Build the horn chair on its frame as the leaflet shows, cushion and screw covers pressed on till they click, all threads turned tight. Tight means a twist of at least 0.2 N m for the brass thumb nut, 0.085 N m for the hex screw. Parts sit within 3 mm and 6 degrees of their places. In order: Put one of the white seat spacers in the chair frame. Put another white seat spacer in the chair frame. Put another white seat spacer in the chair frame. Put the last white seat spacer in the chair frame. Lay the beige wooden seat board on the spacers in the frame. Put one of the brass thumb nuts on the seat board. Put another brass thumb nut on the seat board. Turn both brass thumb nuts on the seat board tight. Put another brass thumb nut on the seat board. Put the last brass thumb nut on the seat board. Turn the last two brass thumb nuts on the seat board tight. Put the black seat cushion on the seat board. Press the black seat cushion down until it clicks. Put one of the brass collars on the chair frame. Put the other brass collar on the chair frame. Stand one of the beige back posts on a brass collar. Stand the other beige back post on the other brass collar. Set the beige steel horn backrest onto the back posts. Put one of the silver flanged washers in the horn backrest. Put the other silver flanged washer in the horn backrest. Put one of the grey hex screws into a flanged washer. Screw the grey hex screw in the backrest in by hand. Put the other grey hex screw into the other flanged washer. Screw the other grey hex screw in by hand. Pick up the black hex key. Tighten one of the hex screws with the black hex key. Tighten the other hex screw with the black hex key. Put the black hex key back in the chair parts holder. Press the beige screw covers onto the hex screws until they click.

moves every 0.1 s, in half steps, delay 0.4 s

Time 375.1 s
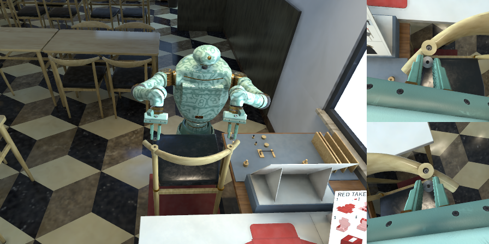C541 R479723477497587450400500505021e450710560 L574723482493587451401500514019e625711551

R501512494 L499512496
R500510502 L500510502
hold
R500498502
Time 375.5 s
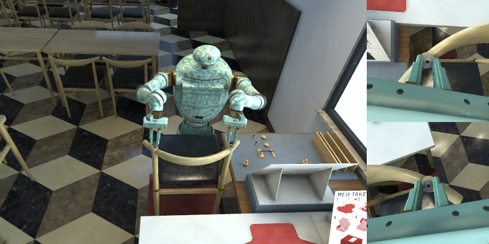C541 R479725469498587450400500505021e457709557 L573725475493587451401500514019e620711549

hold
hold
R500502500 L500500500
R502504500 L500504500
R502508500 L500508500
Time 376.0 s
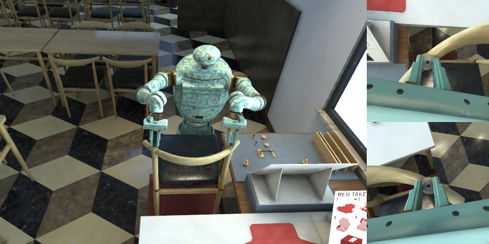C541 R479726469497587450400500505021e456710557 L573727475493587451401500514019e620712549

R500510502 L502510500
R500510502 L502510502
R500506502 L500506502
R500498502 L500496502
L500496500
